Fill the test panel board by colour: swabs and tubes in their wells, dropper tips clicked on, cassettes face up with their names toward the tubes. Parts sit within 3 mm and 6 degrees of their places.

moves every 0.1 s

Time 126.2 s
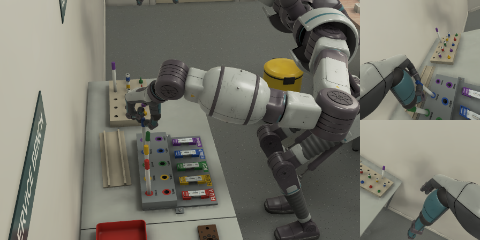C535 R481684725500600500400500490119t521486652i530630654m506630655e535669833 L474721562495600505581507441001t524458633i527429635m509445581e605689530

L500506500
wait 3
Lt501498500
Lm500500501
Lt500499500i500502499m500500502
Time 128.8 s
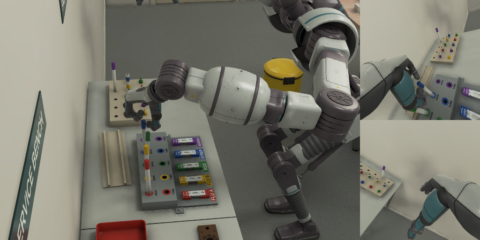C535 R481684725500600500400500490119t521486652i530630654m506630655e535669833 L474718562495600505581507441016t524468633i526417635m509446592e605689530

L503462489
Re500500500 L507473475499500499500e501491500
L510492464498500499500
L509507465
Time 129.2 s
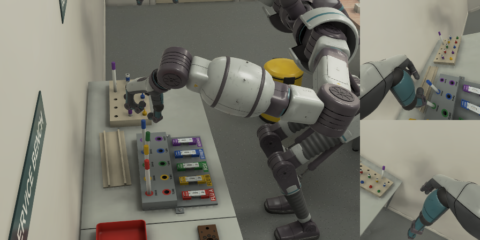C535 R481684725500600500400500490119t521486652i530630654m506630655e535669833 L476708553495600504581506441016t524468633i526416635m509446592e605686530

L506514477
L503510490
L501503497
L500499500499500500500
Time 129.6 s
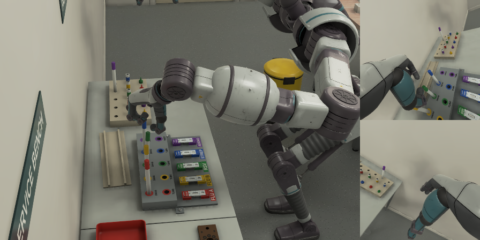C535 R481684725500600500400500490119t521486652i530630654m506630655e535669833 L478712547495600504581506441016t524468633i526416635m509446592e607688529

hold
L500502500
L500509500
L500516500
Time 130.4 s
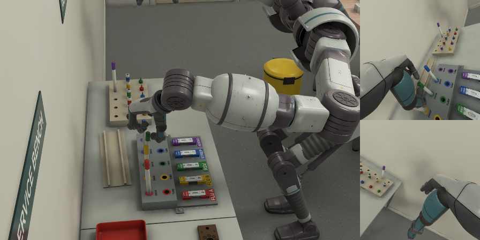C535 R481684725500600500400500490119t521486652i530630654m506630655e535669833 L478720546496600503581505441016t524468633i526416635m509446592e608690529

L500506500
hold
hold
Lt500498500i500502500
Lt500495500i500505500
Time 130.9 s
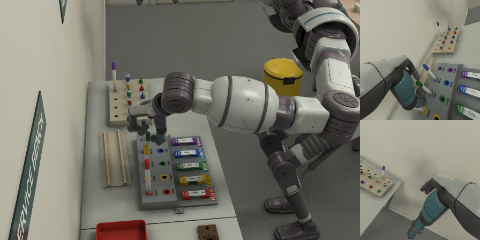C535 R481684725500600500400500490119t521486652i530630654m506630655e535669833 L478722546495600503581505441014t524467633i526418635m509446592e608690529

hold
Li500505500
Li501505500
Lt500499500i501505500
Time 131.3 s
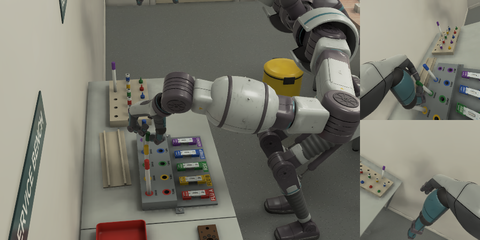C535 R481684725500600500400500490119t521486652i530630654m506630655e535669833 L478722546495600503581505441007t524463633i527424635m509446592e608690529

Lt500498500i501505500
Lt500497500i500505500
Lt500496500i500505500
Lt500495500i500505500
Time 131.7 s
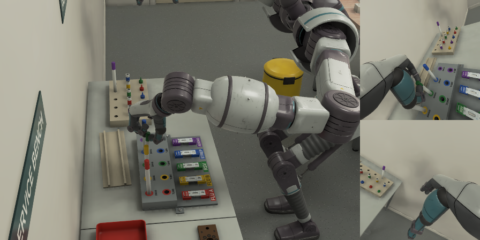C535 R481684725500600500400500490119t521486652i530630654m506630655e535669833 L478722546495600503581505441002t524460634i527430636m509446592e608690529

Lt500499499i500501499
Lt501497498i501503498m500500497
Lm500501496
Lt501496498i501504498m500500496
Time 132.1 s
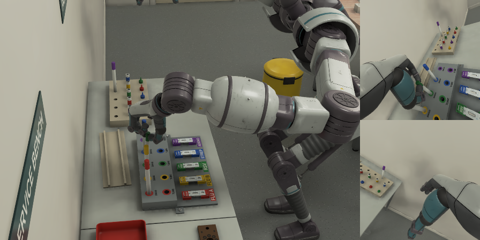C535 R481684725500600500400500490119t521486652i530630654m506630655e535669833 L478722546495600503581505441001t524459633i527430636m509446589e608690529

Lm500500496
hold
Lt500496499m500500496
hold
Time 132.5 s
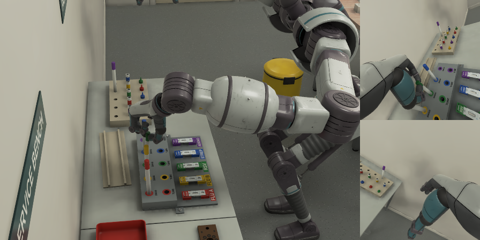C535 R481684725500600500400500490119t521486652i530630654m506630655e535669833 L478722546495600503581505441001t524459633i528430635m509446584e608690529

L499500500m500500496
L497499500
L495499499m500499498
L495500499
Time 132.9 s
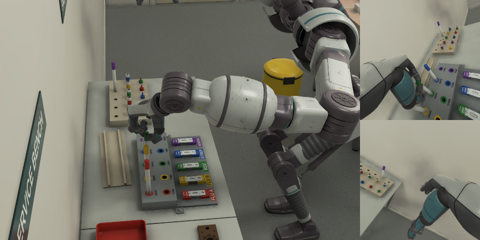C535 R481684725500600500400500490119t521486652i530630654m506630655e535669833 L476721546495600503581505441001t524459633i528430635m509445581e607690529

hold
L499501500
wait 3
Lt501497499
Lt501498499i500503499m500500502
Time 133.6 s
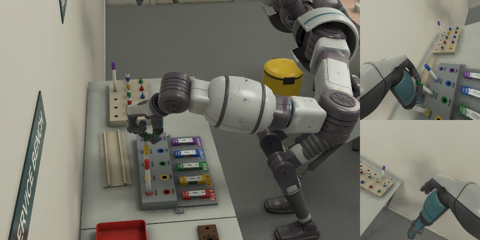C535 R481684725500600500400500490119t521486652i530630654m506630655e535669833 L476722546496600503581505441001t524459633i528430635m509445581e607690529

Lm500500503
Li500502499m500500504
Lt500498500m500500504
hold
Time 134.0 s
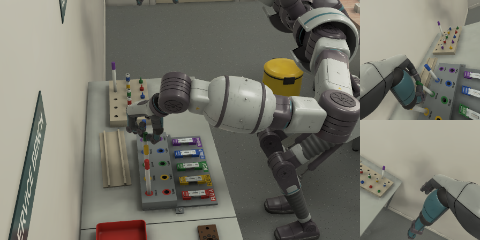C535 R481684725500600500400500490119t521486652i530630654m506630655e535669833 L476722546495600503581505441002t524460633i527430636m509445585e607690529

Lt500499500
Li500501500m500500499
Lt500500499i500499500m500500498
Lt500501500
Lt500501500i500499500
Lt501502500i500499500
Lt500504500i499497500
Lt500506500i499492500m500500503
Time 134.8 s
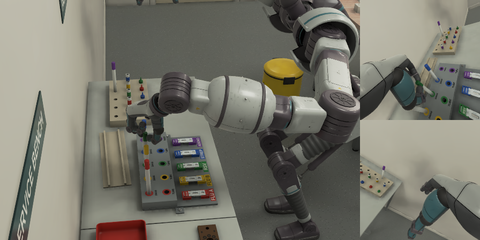C535 R481684725500600500400500490119t521486652i530630654m506630655e535669833 L476722546495600503581505441007t524463633i527426636m509445585e607690529

Lt500508501i499489499m500500505
Lt500505500m500500506
Lt500501500m499500505
hold
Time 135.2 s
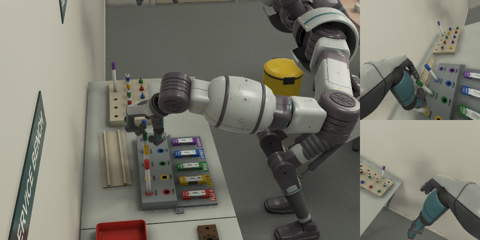C535 R481684725500600500400500490119t521486652i530630654m506630655e535669833 L476722546495600503581505441017t524469633i526416635m508445592e607690529

L500498500t500498500
L500489500t500499500
Re500500500 L499479502e496492501
L496470513
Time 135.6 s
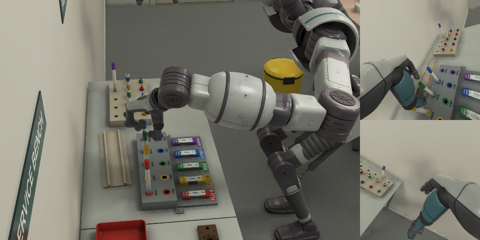C535 R481684725500600500400500490119t521486652i530630654m506630655e535669833 L475716547495600503581506441016t524467633i526416635m508445592e606689529

L492468527
L487478541
L483490548
Re500501500 L482498552e480493505
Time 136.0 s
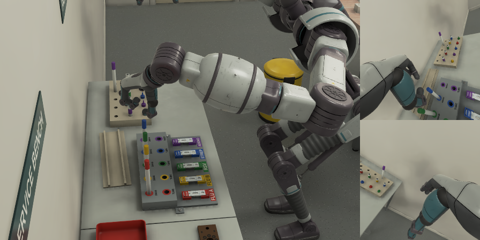C535 R481684725500600500400500490119t521486652i530630654m506630655e535669833 L470708564496600503581505441016t524467633i526416635m508445592e600686531

L482500552500500500500e480492506
L483500552e478492507
L483500552
L483500553
